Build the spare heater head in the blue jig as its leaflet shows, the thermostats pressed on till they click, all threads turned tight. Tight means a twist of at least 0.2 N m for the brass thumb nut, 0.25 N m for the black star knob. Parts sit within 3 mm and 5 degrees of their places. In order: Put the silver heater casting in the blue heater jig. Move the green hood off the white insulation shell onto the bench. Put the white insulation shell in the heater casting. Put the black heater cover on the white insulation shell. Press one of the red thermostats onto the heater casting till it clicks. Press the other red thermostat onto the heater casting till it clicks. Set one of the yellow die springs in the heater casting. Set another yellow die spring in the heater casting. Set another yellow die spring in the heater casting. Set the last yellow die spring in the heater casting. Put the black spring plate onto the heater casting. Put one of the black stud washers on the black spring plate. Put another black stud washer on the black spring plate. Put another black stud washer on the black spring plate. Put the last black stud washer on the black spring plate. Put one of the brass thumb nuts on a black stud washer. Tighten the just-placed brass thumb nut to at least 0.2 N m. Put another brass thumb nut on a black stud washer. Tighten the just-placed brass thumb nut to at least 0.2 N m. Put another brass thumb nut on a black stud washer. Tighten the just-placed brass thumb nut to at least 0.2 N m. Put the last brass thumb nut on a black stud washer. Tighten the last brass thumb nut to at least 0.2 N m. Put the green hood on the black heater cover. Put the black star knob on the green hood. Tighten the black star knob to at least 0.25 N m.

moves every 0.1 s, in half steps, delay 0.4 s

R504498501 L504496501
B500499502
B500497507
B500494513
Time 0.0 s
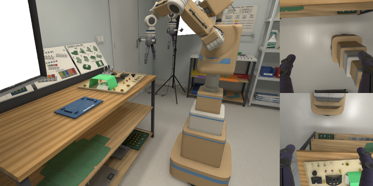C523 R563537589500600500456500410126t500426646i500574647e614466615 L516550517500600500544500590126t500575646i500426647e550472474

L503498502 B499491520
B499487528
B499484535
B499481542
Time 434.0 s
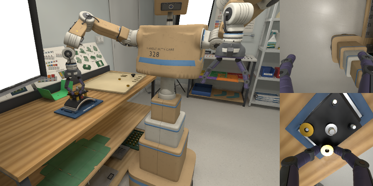C523 R402590475500600500585500553026t500479646i500522647e418490520 L580551395500600500410500543126t500575646i500426647e623471428

R502496501499560502500t500507498i500487496
R500498503499606502500t500512496i500481493
R502498501498616499500i500482493
R502498501498618499500t500511496i500482493
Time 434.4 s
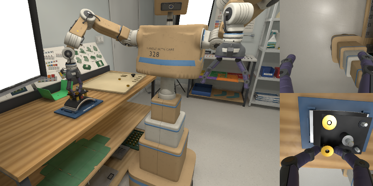C523 R402590475500600501549499587023t500481645i500521646e419487518 L580551395500600500410500543126t500575646i500426647e623471428

R503496500500618500500
R503496500500614500500
R503498500500618500500
R503496500500614500500e492522501
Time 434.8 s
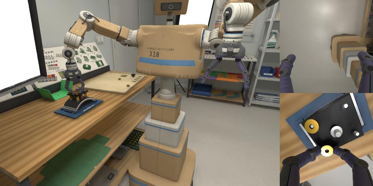C523 R402590475501600499594500533020t500483645i500519646e417491521 L580551395500600500410500543126t500575646i500426647e623471428

R501496498500600500500t500508497i500487495
R501496498500524500500t500503499i500496499
R503496500500440500500t500499500i500501500
R503496500500392500500t500499500i500502500
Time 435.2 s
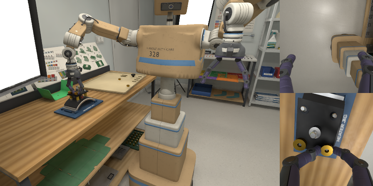C523 R402590475500600500584500445020t500482645i500519645e415494523 L580550395500600500410500543126t500575646i500426647e623471428

R503498500500382500500t500499500
R502498501500382500500e509486492
R502496504500384500500
R502496504500384500500
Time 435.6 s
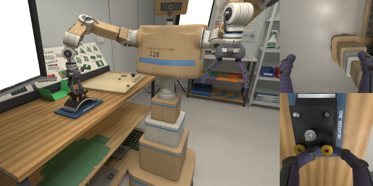C523 R402590475500600500598500483024t500480645i500521646e416493522 L580551395500600500410500543126t500575646i500426647e623471428

R502496501500382500500
R502496501500382500500
R502496501499400502500t500499501i500501501
R502498501497478500500t500503499i500494499
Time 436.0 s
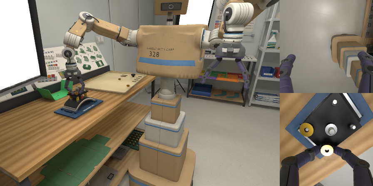C523 R402590475500600500585500552025t500480645i500521646e418490520 L580551395500600500410500543126t500575646i500426647e623471428

R502498501498562499500t500509497i500487496e490516507
R502498504500608500500t500512495i500481493
R502496501500614500500t500510496
R502496501500618500500t500511497i500483494
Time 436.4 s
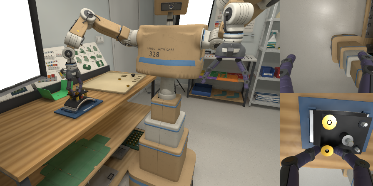C523 R402590475500600500541500591025t500480646i500522646e420487519 L580551395500600500410500543126t500575646i500426647e623471428

R502496501500616500500
R502496501500618500500
R503498502500616500500
R503498500500618500500e492524501
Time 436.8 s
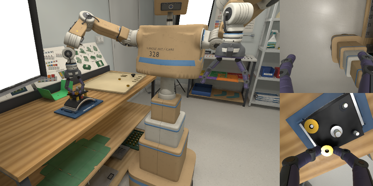C523 R402590475500600499597500524020t500483645i500519646e417491521 L580551395500600500410500543126t500575646i500426647e623471428

R503498500500602500500t500508497i500487496
R503496500500524500500t500503499i500496499
R503496500500438500500t500499500i500501500
R503498500500392500500t500498500i500503500
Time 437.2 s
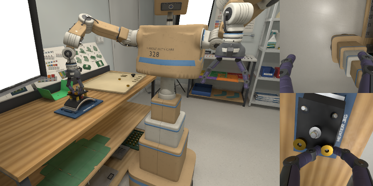C523 R402590475500600500584500445020t500482646i500519646e415495523 L580551395500600500410500543126t500575646i500426647e623471428

R502498501500384500500
R503496502500382500500
R503496502500382500500
R503496502500384500500t500498500i500499500e508490489
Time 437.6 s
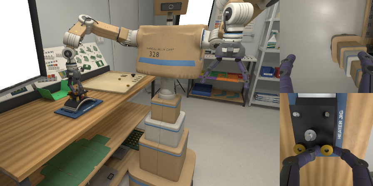C523 R402590475500600500598500482024t500480646i500521646e416494522 L580551395500600500410500543126t500575646i500426647e623471428

R500496503500382500500
R500496503500386500500
R502498501500402500500t500503501i500497501
R502498501500478500500t500503499i500496499
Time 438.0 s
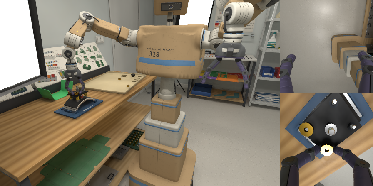C523 R402590475500600500584500554025t500480646i500522646e418490520 L580551395500600500410500543126t500575646i500426647e623471428

R502496501499560502500t500507498i500490497
R500496503499606502500t500510496i500483494
R502498501500616500500t500511496i500482493
R502498501500618500500t500512496i500482493
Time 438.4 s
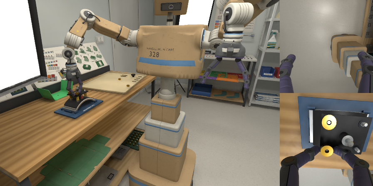C523 R402590475501600501542499591024t500480646i500521647e419488519 L580551395500600500410500543126t500575646i500426647e623471428

R502496501500618500500i500482493
R503496500500618500500
R503498500500616500500
R503496500500618500500
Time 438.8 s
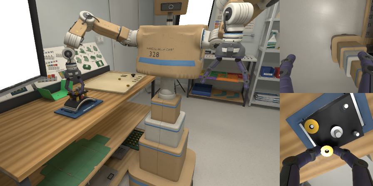C523 R402590475500600500597500524020t500483645i500519646e417491521 L580551395500600500410500543126t500575646i500426647e623471428

R503496500500610500500e490524503
R503496500499570502500
hold
R503498500500504500500
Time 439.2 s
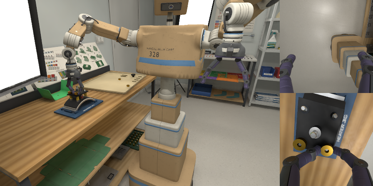C523 R402590475500600500584500445020t500482645i500519646e415494522 L580550395500600500410500543126t500575646i500426647e623471428

hold
hold
R501496498498452499500t500509497i500487496
R501496498498406499500t500503499i500495499
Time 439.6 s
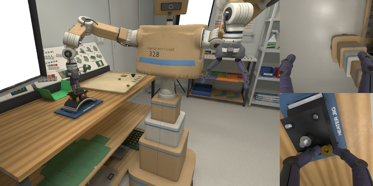C523 R402591475499600500570500428020t500482645i500518646e414497523 L580551395500600500410500543126t500575646i500426647e623471428

R503496500500384500500t500499500i500501500
R503496500500380500500t500497500i500502500
R502496501500382500500
R502496501500384500500
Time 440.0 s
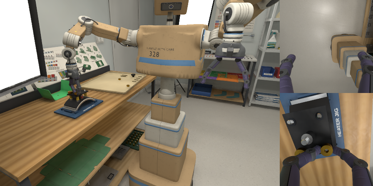C523 R402590475500600500592500462021t500482646i500519646e415495523 L580551395500600500410500543126t500575646i500426647e623471428

R500496503500382500500
R503496502500384500500
R502498501500382500500e510488490
R502498501500400500500t500503500i500501500
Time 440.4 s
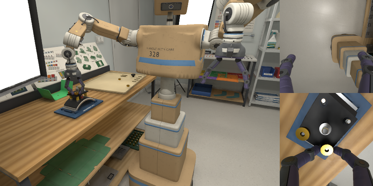C523 R402590474501600500590499543026t500479646i500522646e417491520 L580551395500600500410500543126t500575646i500426647e623471428

R500498503500478500500i500495499
R502496501499562502500t500507498i500488497
R502496501499606502500t500510496i500481493
R502496501498616499500t500511496i500481493
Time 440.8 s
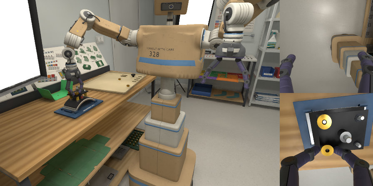C523 R402590475500600501541499591026t500479646i500522646e419488518 L580551395500600500410500543126t500575646i500426647e623471428

R502498501498616499500t500511496i500481493
R502496501500616500500
R502496501500618500500
R502496501500616500500
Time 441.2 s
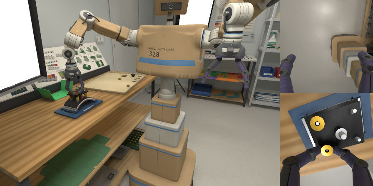C523 R402590475501600500590499544020t500483645i500519646e417491520 L580551395500600500410500543126t500575646i500426647e623471428

R503496500500616500500
R503498500500602500500t500509497i500487496
R503498500500524500500t500503499i500496499e498510496
R503496500500440500500t500499500i500502500
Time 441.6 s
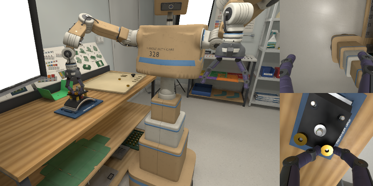C523 R402590475500600500596499474020t500482645i500519646e415494522 L580551395500600500410500543126t500575646i500426647e623471428

R503496500500392500500t500498500i500503500
R503498500500384500500
R503498502500384500500
R502496504500386500500
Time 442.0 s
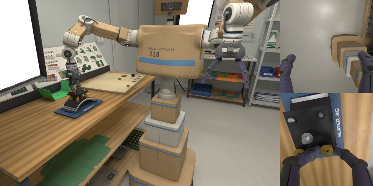C523 R402590475500600500593500463023t500480646i500520646e415495523 L580551395500600500410500543126t500575646i500426647e623471428

R500496503500382500500t500499500e510488487
R502496501500382500500
R502498501500382500500
R502496501499398502500t500503500i500501500
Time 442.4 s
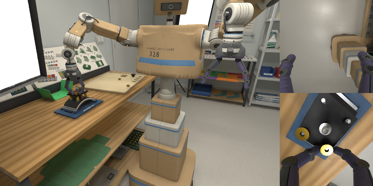C523 R402591475501600500594499533025t500480646i500522646e417491520 L580551395500600500410500543126t500575646i500426647e623471428

R503496502499478502500t500503499i500496499
R500496503500562500500t500507498i500489497
R500498503498608499500t500510496i500482494
R502498501500614500500t500510496i500483494
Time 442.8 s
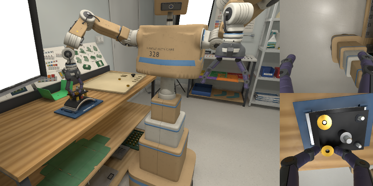C523 R402590475500600501538499593026t500480646i500523646e419488518 L580551395500600500410500543126t500575646i500426647e623471428

R502498501500616500500t500510497i500482494
R503498500500618500500
R503498500500616500500
R503498500500614500500t500511496e489526504
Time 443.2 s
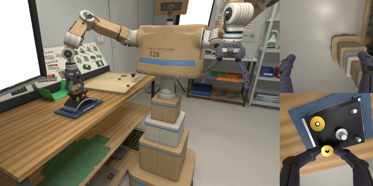C523 R402590475500600500590499544020t500483645i500519645e418490520 L580550395500600500410500543126t500575646i500426647e623471428

R503498500500616500500
R503498500500602500500t500509497i500488496
R501498498500526500500t500503499i500496499
R501498498500440500500t500499500i500501500
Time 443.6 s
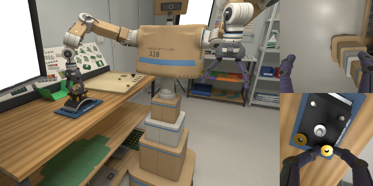C523 R402591475500600500593500463019t500482645i500518645e415494522 L580551395500600500410500543126t500575646i500426647e623471428

R501498498500392500500t500498500i500502500
R503496500498382499500
R503496502498384499500
R502496504499386502500
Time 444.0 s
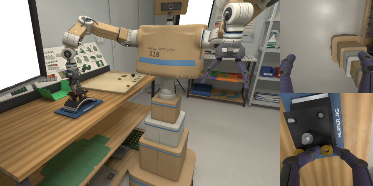C523 R402591475500600500593500463023t500480646i500520646e415495522 L580551395500600500410500543126t500575646i500426647e623471428

R502498504499384502500e510488487
R502496501500384500500
R502496501500386500500
R502496501499398502500i500501501
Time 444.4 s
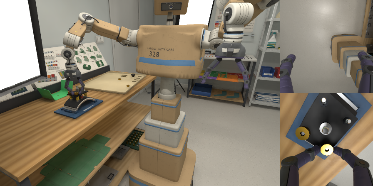C523 R402591475500600500590500544025t500480645i500521646e417491520 L580551395500600500410500543126t500575646i500426647e623471428

R502498504500476500500t500504499i500494499
R500498503500562500500t500509497i500486496
R500498503500606500500t500512496i500481493
R502496501500616500500
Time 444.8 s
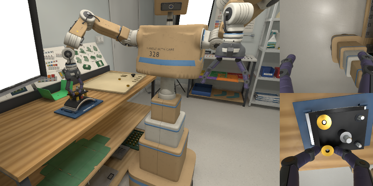C523 R402591475500600501538499593026t500480645i500522646e419488518 L580551395500600500410500543126t500575646i500426647e623471428

R502496501500616500500t500511496i500482493e487526508
R502496501500618500500
R503498500500620500500
R503496500500616500500
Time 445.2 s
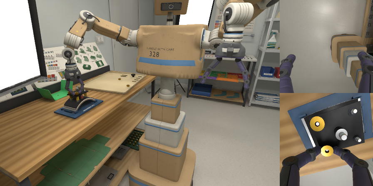C523 R402591475501600500589499545020t500483645i500519646e418490520 L580551395500600500410500543126t500575646i500426647e623471428

R503496500500618500500
R503496500500610500500
R503496500500570500500
hold
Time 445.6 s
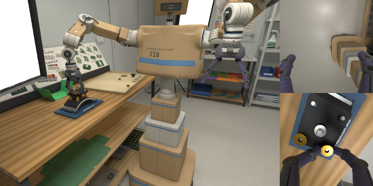C523 R402591475501600500593499463020t500482645i500519646e415495522 L580550395500600500410500543126t500575646i500426647e623471428

hold
hold
R501496498499454502500t500506498i500491497
R501496498499408502500t500501500i500499500
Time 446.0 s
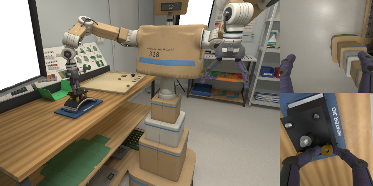C523 R402591475501600500570500428019t500482645i500519646e414496523 L580551395500600500410500543126t500575646i500426647e623471428

R503496500499384502500t500498500i500502500e507488490
R503496500500380500500
R503496500500382500500
R502496501500382500500
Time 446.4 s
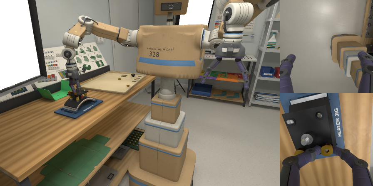C523 R402591475500600500592500462022t500481645i500520646e415495523 L580551395500600500410500543126t500575646i500426647e623471428

R503498502499382502500
R503496502499386502500
R502496504500384500500e510488487
R500496503500400500500t500502501i500497501
